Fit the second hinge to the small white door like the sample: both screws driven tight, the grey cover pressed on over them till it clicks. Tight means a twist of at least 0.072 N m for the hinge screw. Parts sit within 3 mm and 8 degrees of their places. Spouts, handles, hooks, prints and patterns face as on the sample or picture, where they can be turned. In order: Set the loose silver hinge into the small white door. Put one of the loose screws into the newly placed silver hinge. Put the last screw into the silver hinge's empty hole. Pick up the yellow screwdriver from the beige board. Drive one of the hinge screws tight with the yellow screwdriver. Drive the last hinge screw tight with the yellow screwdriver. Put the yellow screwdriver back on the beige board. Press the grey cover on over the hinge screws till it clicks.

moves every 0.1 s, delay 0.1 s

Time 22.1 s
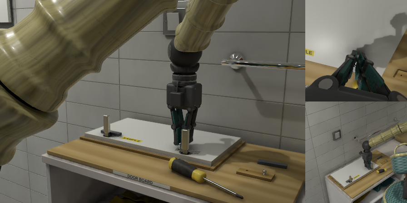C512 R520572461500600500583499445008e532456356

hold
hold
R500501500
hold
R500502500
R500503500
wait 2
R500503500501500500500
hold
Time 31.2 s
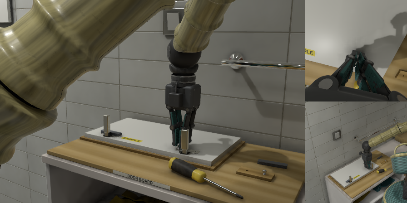C512 R519572461500600499583500445008e531456357

R501502499
R502502499
R502503498
R500502499
R499500500
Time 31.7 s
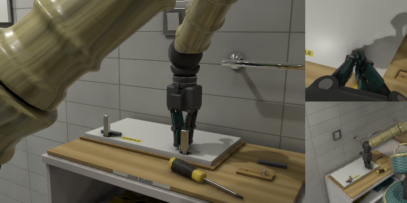C512 R520573461500600500583500445008e531456357

R498501500
R499502500
R499503500
R499503500
R499503500
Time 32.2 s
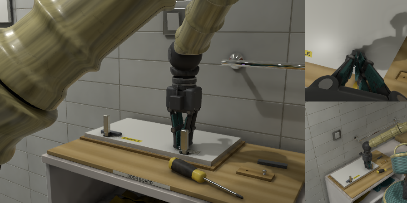C512 R520574461500600500583500445008e531456357

R500503500501501500500
R500504500
R500504500500500500500
hold
R500503500
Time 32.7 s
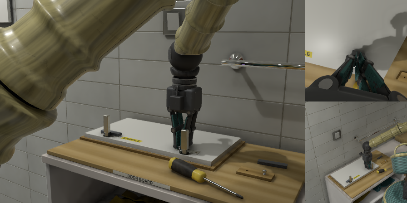C512 R520574461500600500583500444008e531456358

R500503500500500500500
R500500500
hold
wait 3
R500500500500500500514
hold
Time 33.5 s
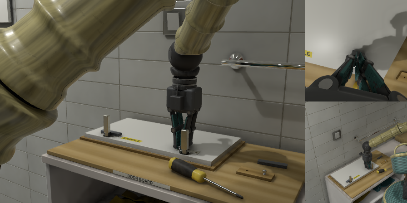C512 R520574461499600500583500444008e531456357

hold
hold
hold
hold
R500491500500500500508
R500479500
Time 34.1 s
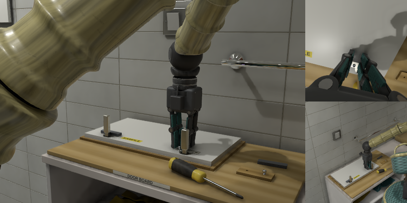C512 R520574461499600500583500444022e531456357

R503466498e496493483
R508460494e498494476
R520468486e502499471
R530481479e507506467
R537496474e511513467
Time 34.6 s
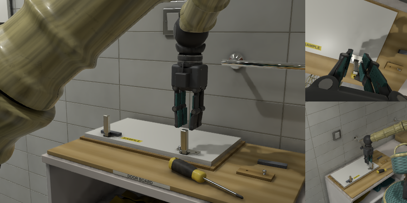C512 R525558458499600500583501444030e530453347

R541506472e513516469
R542514472e514519471
R541519472500500499500e513521473
R542521471e513522473
R542521471e512522475
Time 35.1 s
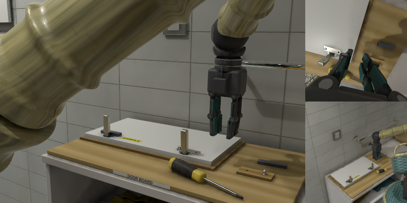C512 R546562443499600501583501444030e537463330

R539520473e510521478
R534518476e508519481
R524513483e505513487
R515507489e503507493
R506503495e501502498
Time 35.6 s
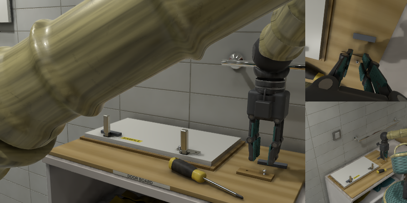C512 R565572429499600501583501445030e542474318

Re500500501
hold
hold
R498505502
R497510504500500499500
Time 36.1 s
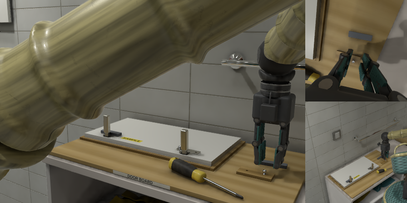C512 R566573428499600500583501444030e542474317

R498512503
R499509502
R499505500e503505501
R499502500
hold
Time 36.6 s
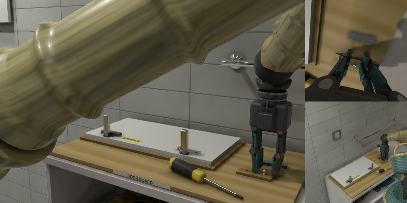C512 R566578429500600500583500444030e543475319

hold
R499499500500500500470
hold
hold
hold
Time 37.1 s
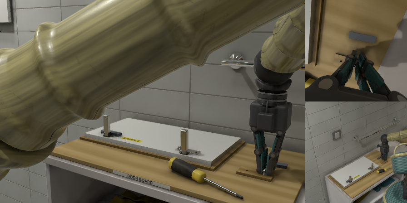C512 R566578429500600500583500445008e543475319

hold
hold
R499492500
R498485502
R489484507
R479488514e495489512
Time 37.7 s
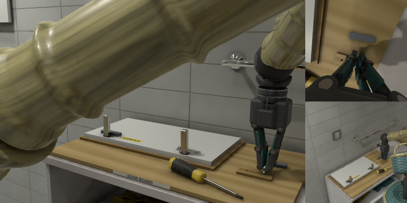C512 R565575429500600500583500444008e542474319

R468492522e495486521
R460494528e494483528
R457495530e492482532
R456495529500499501500e491484533
R457496528e491485532
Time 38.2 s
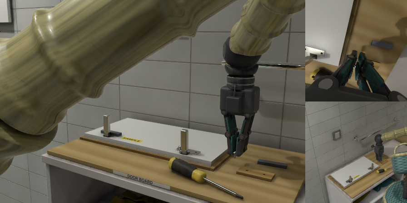C512 R549570441501600500583499444008e539465331

R461496527e491486530
R468498522e492490525
R477500515e495494517
R488504507e499499510
R496507503e501501505
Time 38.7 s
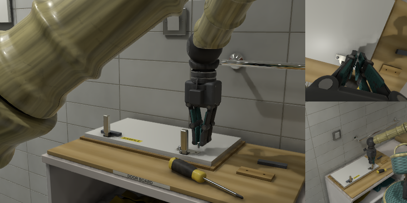C512 R530569454500600499584499445008e534458346

Re501503502
R500502500
hold
hold
R501500499
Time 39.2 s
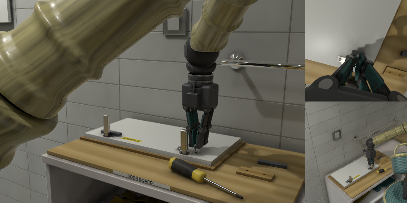C512 R529571455500600500584500445008e535459348

R501501498
hold
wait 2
R500500500
hold
R500502500500501500500
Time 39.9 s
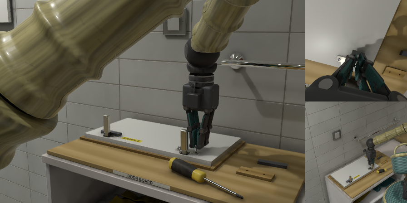C512 R530571454500600500584500445008e535459347

R500504500
R499505500
R499505500
R500504500
hold
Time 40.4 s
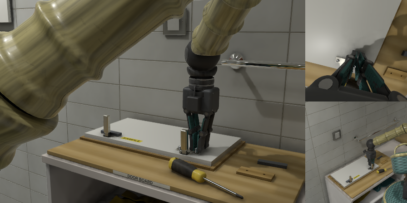C512 R530574454500600500583500444008e535459348

hold
hold
R499500500500500499514
hold
hold
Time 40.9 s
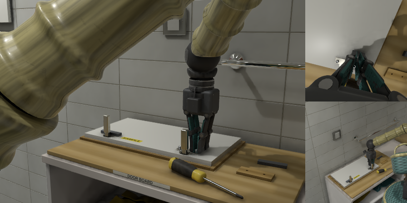C512 R530574454500600500583500444009e535459348

hold
R500500500
hold
hold
R500489500500500500522
R500475500e497495490
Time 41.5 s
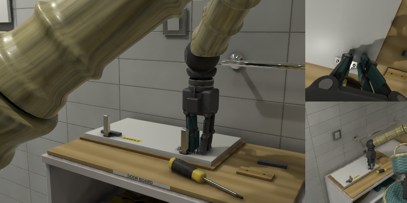C512 R530574454500600500583500444022e535459348

R499458500e494491485
R498448500500499500500e491488483
R497451497500497500500e491489482
R496462492500494500500e495494481
R494478485499481500500e504506478
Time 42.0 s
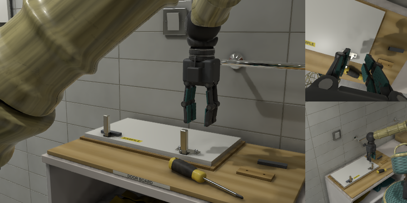C512 R530553454500600500584500446044e531454340

R491491479499466500500e512517474
R489501475499460500500e516524472
R488506473500458500500e517527471
R487518472499459500500e518531473
R487529471499460500500e518534476
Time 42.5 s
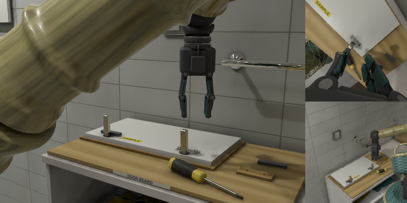C512 R525548442500600501600500501044e537463326

R488535473499463500500e519538478
R490534477500467500500e523549482
R493527484500478500500e522549487
R497519492499489500500e516537494
R498509497499496500500e508519499
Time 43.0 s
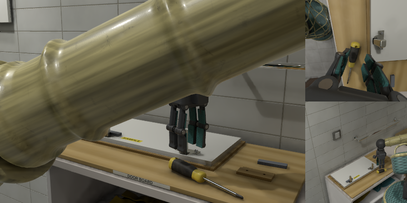C512 R519564429500600501580500559044e548486314

hold
hold
hold
hold
hold
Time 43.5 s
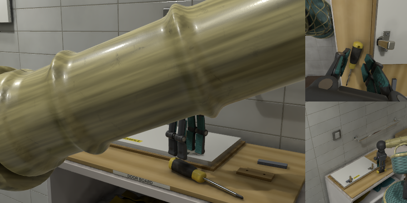C512 R519567428500600500578500562044e550491314

R499507500500499500500
R498515500500498500500
R498523500500498500500
R499526500500498500500
R499522500
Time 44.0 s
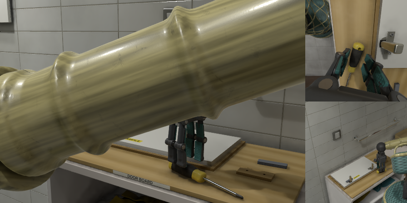C512 R518573429500600500577500564044e550492315

R499513500
R499506500
hold
hold
hold
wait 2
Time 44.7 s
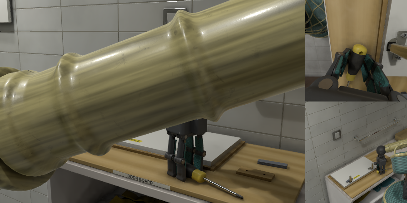C512 R518580428500600500576500565044e551493317

R500501501
hold
hold
R500501500500500500485
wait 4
R500501500501500500496
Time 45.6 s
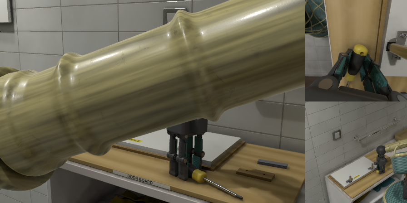C512 R518580429500600500576501565033e551493317

hold
hold
R499491500e499500498
R497481500500498500500e499499496
R490477499502486504500e500505491
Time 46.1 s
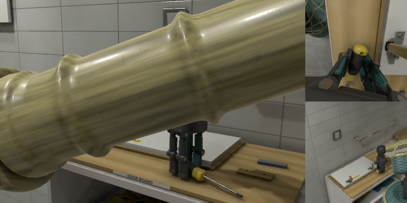C512 R518577428499600500576500565033e551494316

R482478498503473508500e502512488
R478480497504465511500
R476482497504462512500
R475482497505462513500
R475482496504462513500
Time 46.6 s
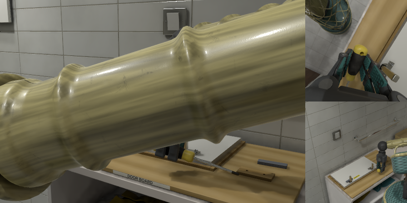C512 R508566427482598502529503596032e552499311

R476483496502461513500
R475484496499461513500e502491522
R474485496497462513500
R475486496496461512500
R476490496493461511500
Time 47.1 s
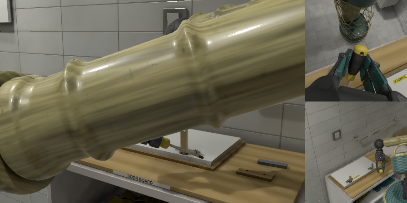C512 R495558425463591483459500591032e552496319

R477495496491463510500
R482500499492470508500
R490504501495478505500
R498507504498488503500
R502509507
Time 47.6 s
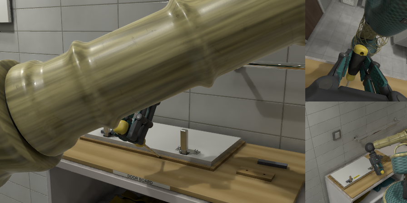C512 R486557424468582453417500556032e551486342

R503506505
R501502502
hold
hold
R500499501
R501499503
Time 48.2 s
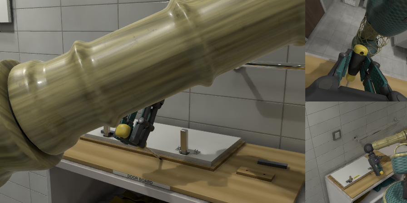C512 R487559426468582453417499555032e551486345

R502499505
R503500506500500499500
R499501499
hold
R500500499
